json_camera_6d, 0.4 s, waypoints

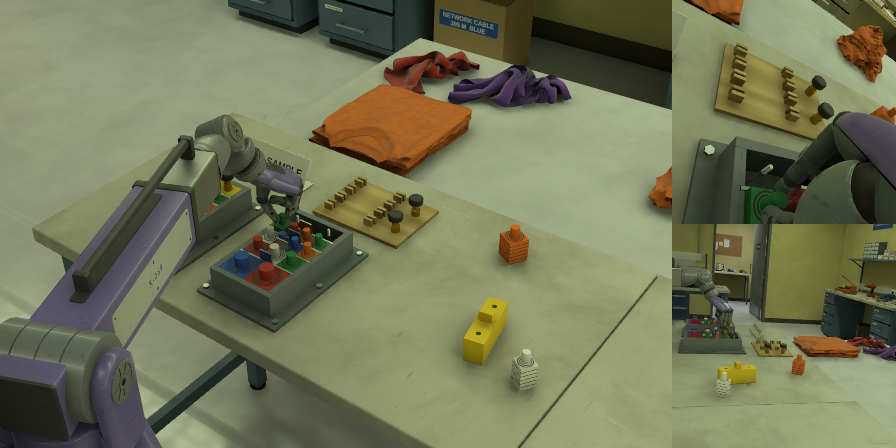R -104 -17 1806, 0 82 58, 91 -23 33, 0, tips 16 39 122, 16 63 122, 7 32 70, -8 29 64, -17 31 56. Base. Camera 1115, -3 -82 -58
{"arm": {"position": [-0.104, -0.017, 1.806], "rotation": [-0.405, -0.527, 0.748, 0.915, -0.232, 0.331], "gripper": 0.000, "thumb": [0.016, 0.039, 0.122], "index": [0.016, 0.063, 0.122], "middle": [0.007, 0.032, 0.070], "ring": [-0.008, 0.029, 0.064], "little": [-0.017, 0.031, 0.056]}, "base": [0.000, 0.000, 0.000]}

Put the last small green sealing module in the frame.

{"arm": {"position": [-0.104, -0.008, 1.812], "rotation": [-0.404, -0.527, 0.748, 0.915, -0.232, 0.332], "gripper": 0.000, "thumb": [0.017, 0.047, 0.119], "index": [0.016, 0.055, 0.120], "middle": [0.007, 0.032, 0.070], "ring": [-0.009, 0.029, 0.063], "little": [-0.016, 0.031, 0.057]}, "base": [0.000, 0.000, 0.000]}
